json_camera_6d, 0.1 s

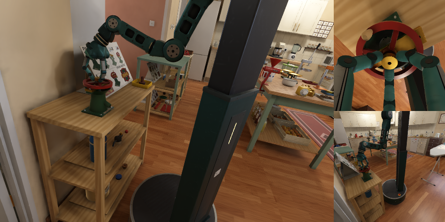R -318 -154 821, -15 89 43, 96 2 29, 28, tips 0 -22 152, 20 11 152, -19 11 152. Base. Camera 438, 15 -89 -43
{"arm": {"position": [-0.318, -0.154, 0.821], "rotation": [-0.246, -0.459, 0.854, 0.957, 0.024, 0.288], "gripper": 0.028, "thumb": [0.000, -0.022, 0.152], "index": [0.020, 0.011, 0.152], "middle": [-0.019, 0.011, 0.152]}, "base": [0.000, 0.000, 0.000]}

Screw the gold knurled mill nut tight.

{"arm": {"position": [-0.318, -0.154, 0.821], "rotation": [-0.627, -0.426, 0.652, 0.764, -0.173, 0.622], "gripper": 0.036, "thumb": [0.000, -0.026, 0.152], "index": [0.023, 0.013, 0.152], "middle": [-0.023, 0.013, 0.152]}, "base": [0.000, 0.000, 0.000]}
